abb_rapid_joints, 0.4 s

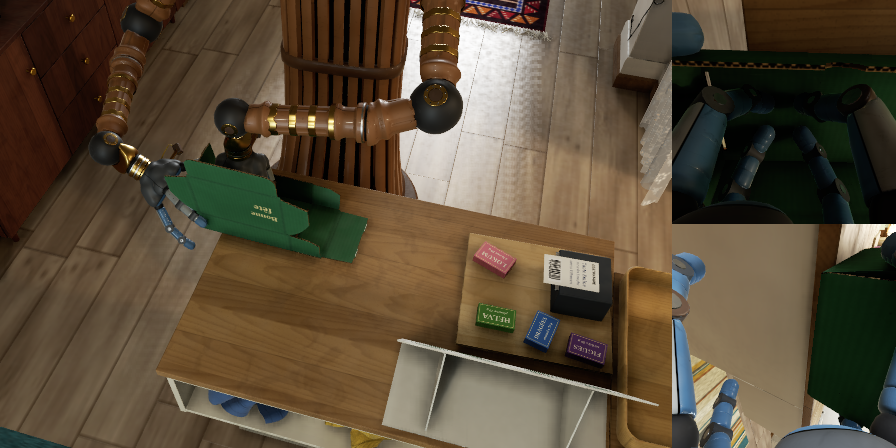R joints 92 39 -103 95 98 -72 -40, 547 -218 824, 10 87 -49, 74 26 62, 195, tips 0 -107 179, 122 -7 170, -8 123 170, -101 0 181. L joints 13 68 -99 98 67 -85 38, 552 -118 871, 0 0 -100, -65 76 0, 36, tips 0 28 179, 28 1 179, 1 -27 179, -28 0 179. Torso joints 402. Base. Camera 1537 283 2119, -61 -11 -78, -19 98 1
T_ROB_R: MoveAbsJ [92.1,38.9,-102.9,95.2,98.5,-72.4,-39.8], vmax, fine, tool0;
T_ROB_R: g_MoveTo 195.4;
T_ROB_R: Set_thumb [0.0,-107.4,179.1];
T_ROB_R: Set_index [122.3,-6.9,169.7];
T_ROB_R: Set_middle [-8.4,122.9,169.9];
T_ROB_R: Set_ring [-101.0,0.0,181.4];
T_ROB_L: MoveAbsJ [12.9,68.2,-98.6,97.5,66.9,-84.6,37.8], vmax, fine, tool0;
T_ROB_L: g_MoveTo 35.6;
T_ROB_L: Set_thumb [0.0,27.8,178.6];
T_ROB_L: Set_index [27.6,0.5,178.8];
T_ROB_L: Set_middle [0.8,-27.5,179.0];
T_ROB_L: Set_ring [-28.0,-0.3,178.8];
Set_torso [401.6];
Set_base [0.0,0.0,0.0];

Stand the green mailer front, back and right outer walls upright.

T_ROB_R: MoveAbsJ [91.5,39.3,-103.0,95.7,97.7,-72.2,-38.9], vmax, fine, tool0;
T_ROB_R: g_MoveTo 142.5;
T_ROB_R: Set_thumb [0.0,-82.4,183.9];
T_ROB_R: Set_index [81.0,-0.3,181.4];
T_ROB_R: Set_middle [0.1,78.9,182.9];
T_ROB_R: Set_ring [-60.0,0.0,185.9];
T_ROB_L: MoveAbsJ [12.7,67.3,-99.6,96.5,66.1,-83.6,37.3], vmax, fine, tool0;
T_ROB_L: g_MoveTo 51.8;
T_ROB_L: Set_thumb [0.0,37.2,182.5];
T_ROB_L: Set_index [32.6,-4.6,181.8];
T_ROB_L: Set_middle [6.9,-35.0,182.1];
T_ROB_L: Set_ring [-33.6,0.2,181.5];
Set_torso [400.2];
Set_base [0.0,0.1,0.0];
